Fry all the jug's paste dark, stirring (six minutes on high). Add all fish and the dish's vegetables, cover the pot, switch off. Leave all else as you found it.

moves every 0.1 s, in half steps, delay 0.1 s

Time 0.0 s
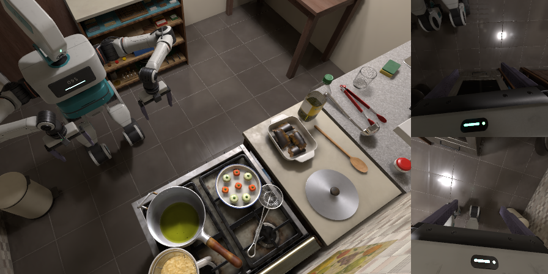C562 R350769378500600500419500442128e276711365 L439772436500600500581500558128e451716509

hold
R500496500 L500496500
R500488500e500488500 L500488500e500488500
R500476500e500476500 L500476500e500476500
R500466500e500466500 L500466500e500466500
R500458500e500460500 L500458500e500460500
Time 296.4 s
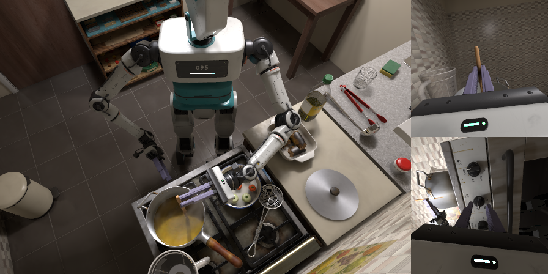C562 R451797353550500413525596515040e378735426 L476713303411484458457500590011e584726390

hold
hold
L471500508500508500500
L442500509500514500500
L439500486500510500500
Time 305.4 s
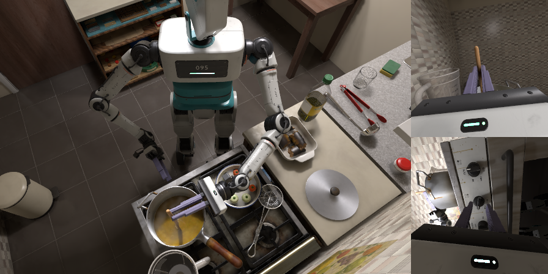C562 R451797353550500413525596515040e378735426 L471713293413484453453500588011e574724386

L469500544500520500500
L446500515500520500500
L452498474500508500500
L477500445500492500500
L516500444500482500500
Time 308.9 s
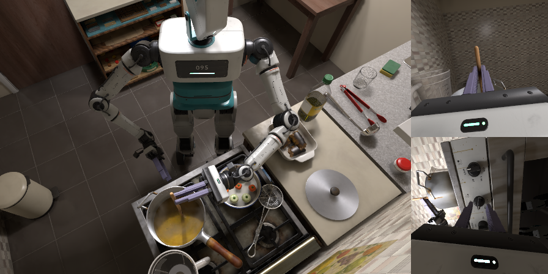C562 R451797353550500413525596515040e378735426 L469713305409484463462500593011e580725388

L485500442501492498500
L523500449500482500500
L548500466500476500500
L541500484500484500500
hold
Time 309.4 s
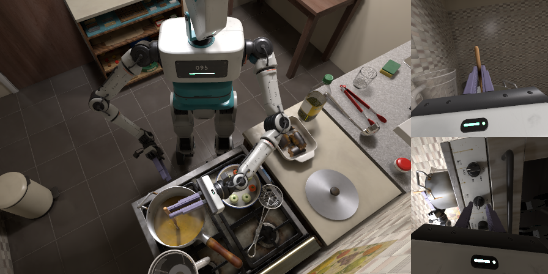C562 R451797353550500413526596515040e378735426 L469713294412485455454500589011e573724385

hold
hold
hold
hold
hold
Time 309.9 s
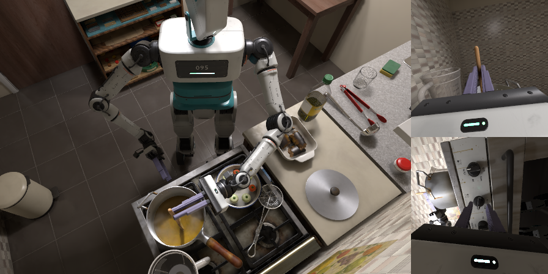C562 R451797353550500413525596515040e378735426 L471713293413484453452500588011e574724386

L511500526500504500500
L518500552500510500500
L493500553500516500500
L458498539499520502500
L438498505500516500500
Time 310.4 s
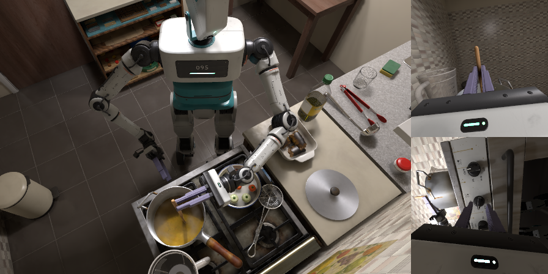C562 R451797353550500413525596515040e378735426 L472713302410485459458500591011e579725388

L442500472500506500500
L468500446500494500500
L497500432500486500500
L528500436500484500500
L550500451500484500500
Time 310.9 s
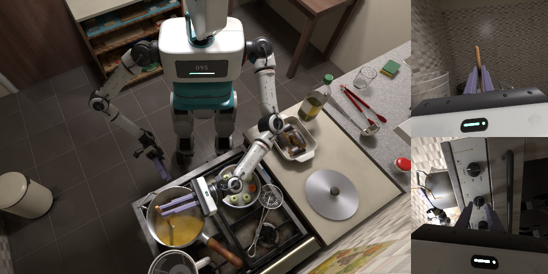C562 R451797353550500413525596515040e378735426 L461713295409484463462500593011e564721382

L566500475500486500500e547500506
L571500501500490500500e569506515
L565498526e576514524
L552498547
L531500562500506500500
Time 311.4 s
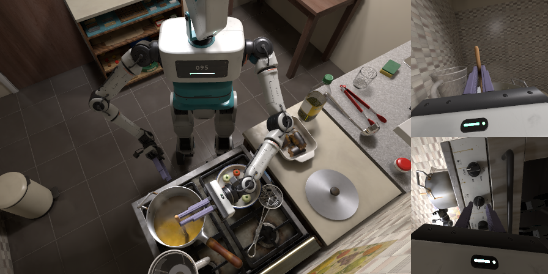C562 R451797353550500413525596515040e378735426 L478713289414484452451500587011e576722385

L510500571500510500500
L487500570500510500500
L466500564500512500500
L448500548499514502500
L436500530500512500500
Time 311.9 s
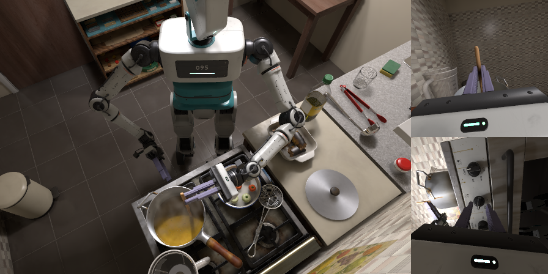C562 R451797353550500413525596515040e378735426 L480713306411485457456500590011e588726392

L429500510500510500500
L429500489500508500500
L438500466
L451500450
L474498437500496500500
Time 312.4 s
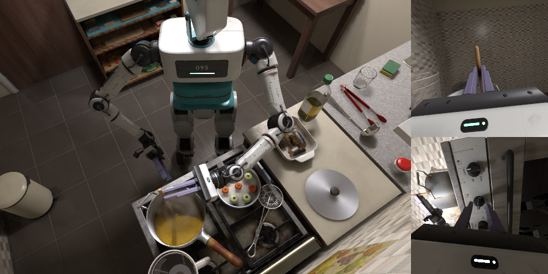C562 R451797353550500413525596515040e378735426 L462713309407484466466500594011e574725386

L494500429500492500500
L519500432500488500500
L539500440500486500500
L558500459500486500500
L568500480500486500500e557504508
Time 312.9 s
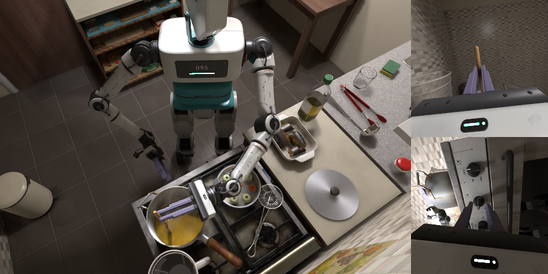C562 R451797353550500413526596515040e378735426 L461713290410484460459500591011e561720382

L567500510500488500500e579514519
L557500536
L533498557500502500500
L506500565500510500500
L473500556500516500500
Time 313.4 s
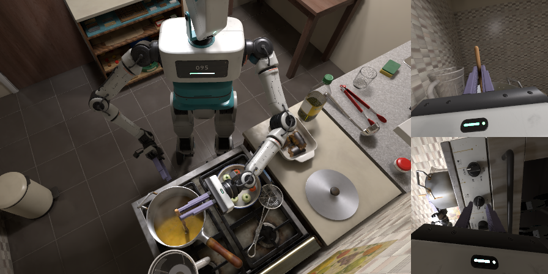C562 R451797353550500413525596515040e378735426 L476713295413485453452500588011e579724387

L449500535499520502500
L442500498500516500500
L456500465500506500500
L494500450500488500500
L531500454500476500500
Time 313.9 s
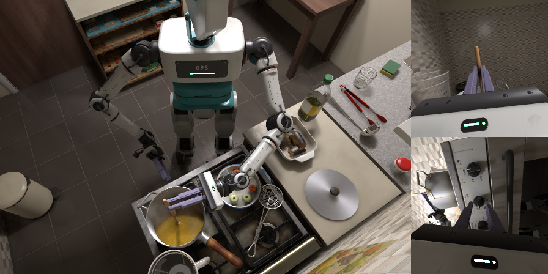C562 R451797353550500413525596515040e378735426 L465713299408484464464500593011e572722384

L555500488500482500500
L554498526500494500500
L526500554500506500500
L489500565500516500500
L456500551500518500500
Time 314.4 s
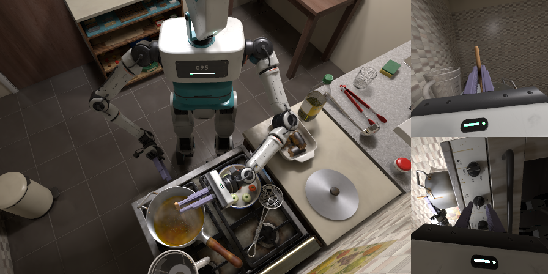C562 R451797353550500413525596515040e378735426 L475713300412484455454500589011e582725389

L437500526500516500500
L431500496500510500500
L437500468
L457500446500498500500
L480500432500492500500
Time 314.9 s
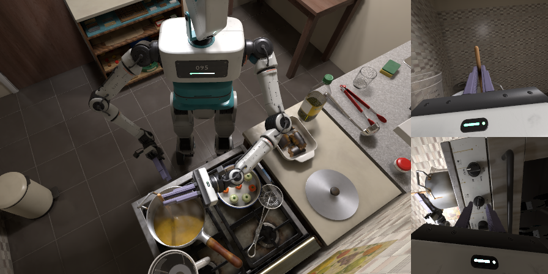C562 R451797353550500413525596515040e378735426 L460713304407484466465500594011e571724385

L507500429500488500500
L529500434500486500500e476478490
L551500449500486500500
L564500465500488500500
L572500488502490501500
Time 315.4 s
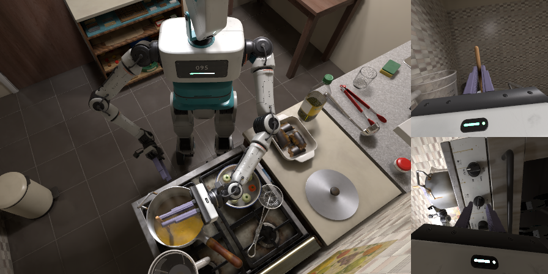C562 R451797353550500413526596515040e378735426 L462713288411484458458500591011e560719381

L571500511500492500500
L562500534
L549500550500502500500
L528500563500504500500
L512500567500506500500
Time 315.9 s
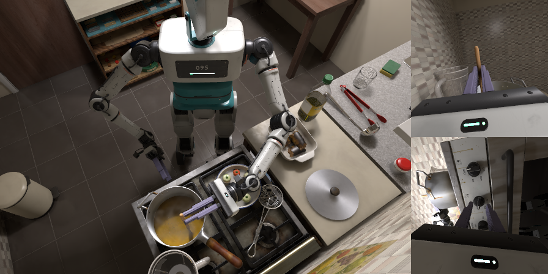C562 R451797353550500413525596515040e378735426 L480713290414484452451500587011e580723387

L502500544
hold
hold
L500498500500502500500
hold
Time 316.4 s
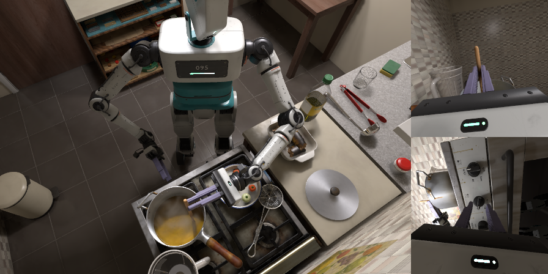C562 R451797353550500413525596515040e378735426 L482713300412485454454500589011e587725391

hold
hold
hold
hold
L483500526500504500500
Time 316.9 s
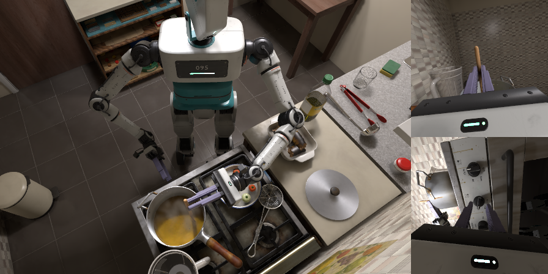C562 R451797353550500413525596515040e378735426 L482713301412485455454500589011e587725391

L465500550500510500500
L448500548500512500500
L435500532499512502500
L429500506499512502500
L431500483500508500500e437484468
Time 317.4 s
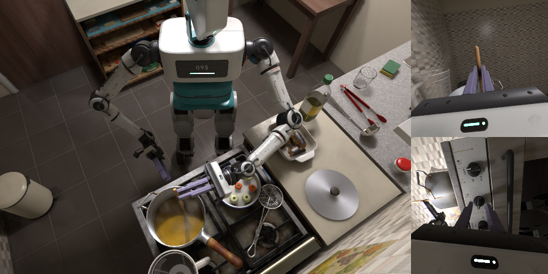C562 R451797353550500413525596515040e378735426 L472713310409484462461500592011e584726390

L445500460
L464500445
L490500433501494498500
L516500433500488500500
L543500448500482500500
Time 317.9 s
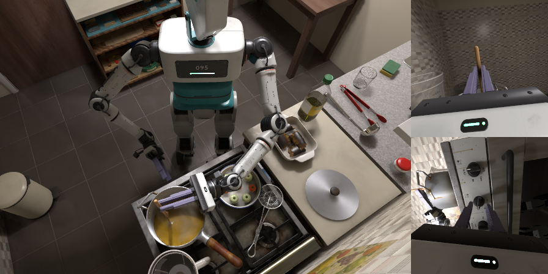C562 R451797353550500413525596515040e378735426 L459713298408484464464500593011e566721383

L560500470500480500500
L562500506500486500500
L552500536
L517498554500508500500
L480498555500520500500
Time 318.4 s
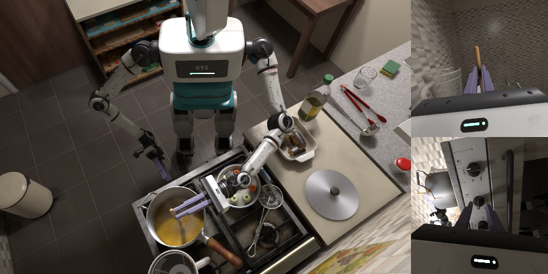C562 R451797353550500413525596515040e378735426 L473713295413485453452500588011e577724387

L452500524500520500500
L445502486500512500500
L470500456500498500500
L509498441500484500500
L545500458500480500500
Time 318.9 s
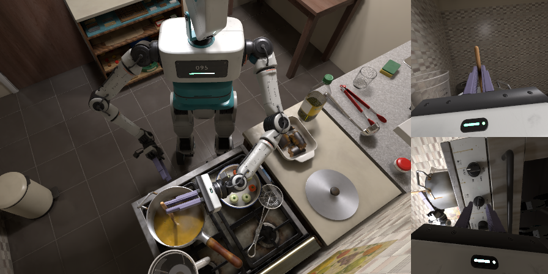C562 R451797353550500413525596515040e378735426 L464713299408484464463500593011e569722384

L564500487500484500500
L562500523
L544500550500502500500e570508529
L517500565500510500500e555504524
L489500569499514502500e533504515
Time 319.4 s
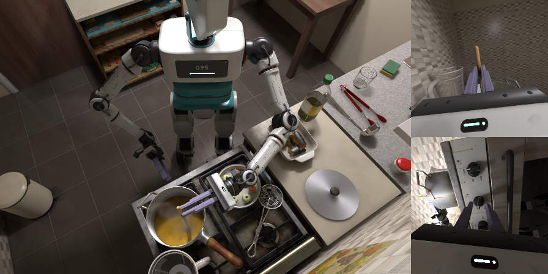C562 R451797353550500413525596515040e378735426 L477713295413485453452500588011e582724389

L461500560499514502500e505504504
L442500541500514500500e480502492
L430498517500512500500
L429500495500508500500
L436500472
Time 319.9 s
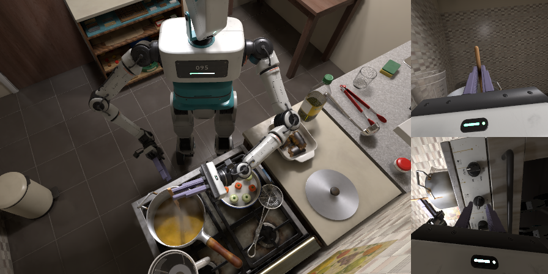C562 R451797353550500413525596515040e378735426 L467713310408484464464500593011e581725388

L450500452
L470500436500496500500
L490500429500492500500
L513500432501490498500
L533500436501488498500
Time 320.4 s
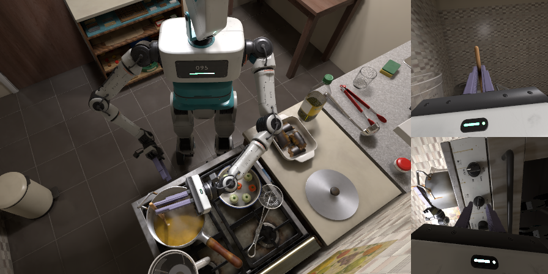C562 R451797353550500413525596515040e378735426 L456713296408484464463500593011e561721382

L551500449500486500500
L564500465500488500500
L572500488500490500500
L571500511500492500500
L562500534
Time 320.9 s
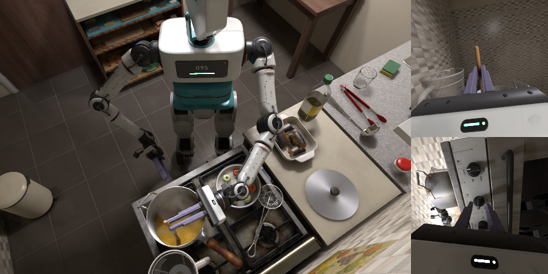C562 R451797353550500413525596515040e378735426 L470713285413485454453500589011e565720382

L548500552e582516531
L526500564499504502500e569514532
L504500571499508502500
L477500566500512500500
L456498556500514500500
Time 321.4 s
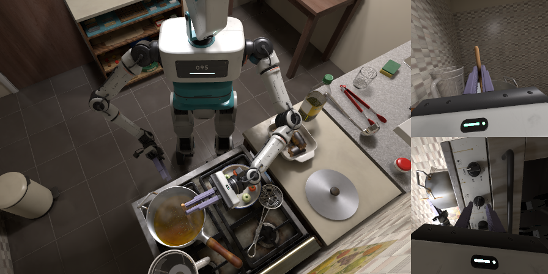C562 R451797353550500413525596515040e378735426 L480713299413484454454500589011e585724390

L439498534500516500500
L432500509500514500500
L438500477500508500500
L454500453
L487500441500492500500
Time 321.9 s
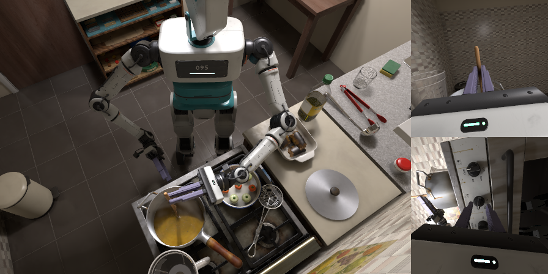C562 R451797353550500413525596515040e378735426 L467713306408484465464500593011e576724386

L520500441500484500500
L547500465500480500500
L557500497500482500500
L538500533500498500500
L506498554500516500500
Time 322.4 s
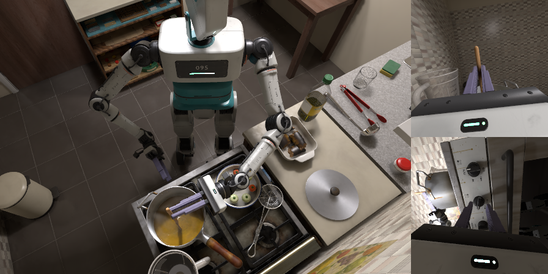C562 R451797353550500413525596515040e378735426 L471713294413485453453500588011e575724386

L466500542500520500500
L442500515500518500500
L445500476500506500500e437480474
L465500449500494500500
L483500463
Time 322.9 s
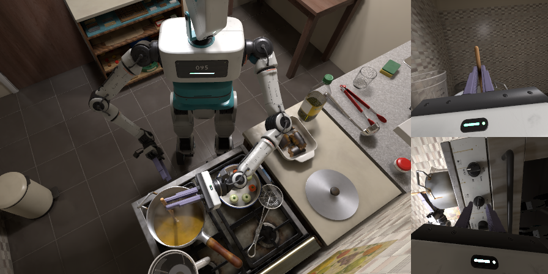C562 R451797353550500413525596515040e378735426 L463713300408484465464500593011e571722384

L496500488
hold
hold
hold
L502500494500498500500
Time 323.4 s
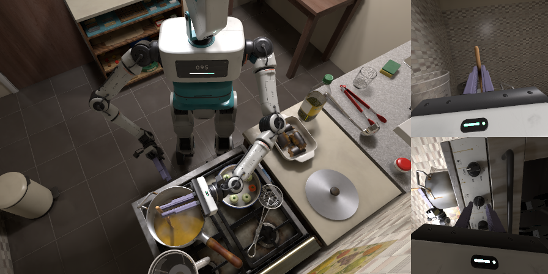C562 R451797353550500413525596515040e378735426 L461713295409484462462500592011e566721382

L519500473500492500500
L538500455500486500500
L556500462500486500500
L568500487500488500500
L567500516
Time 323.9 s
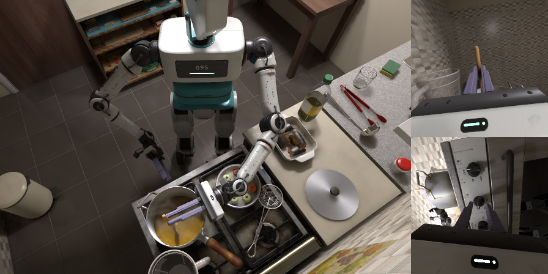C562 R451797353550500413525596515040e378735426 L467713289412484456455500590011e567721383

L557498540
L537500558500504500500
L515498569500508500500
L489500569499510502500
L469500565499512502500
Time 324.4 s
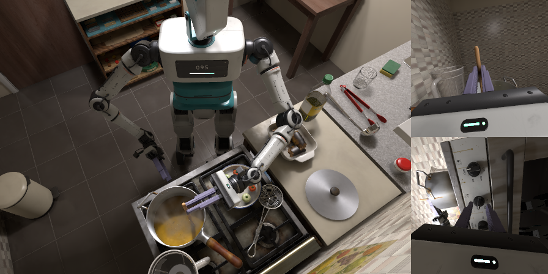C562 R451797353550500413525596515040e378735426 L481713300412485454454500589011e586724390

L449498551498514499500
L437500533500512500500e474494483
L429500510500510500500
L430500491500508500500
L437500468
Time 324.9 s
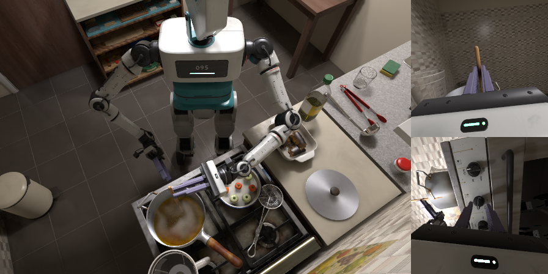C562 R451797353550500413525596515040e378735426 L469713311409484463462500593011e582725389

L451500450
L469500438500496500500
L489500431500492500500
L513500430501490498500
L534500436501488498500
